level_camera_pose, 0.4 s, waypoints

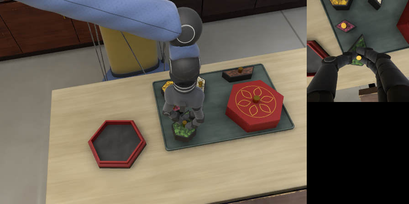R 39 806 498, 0 100 1, 99 0 -17, 1, tips 0 -13 176, 15 5 176, -15 16 178. Camera 1693, -6 81 58, 100 7 0
R510701375500600501599500483001t500500500i500500500m500500500

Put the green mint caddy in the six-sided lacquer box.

R500699371500600501596499527000t500505498m500492498
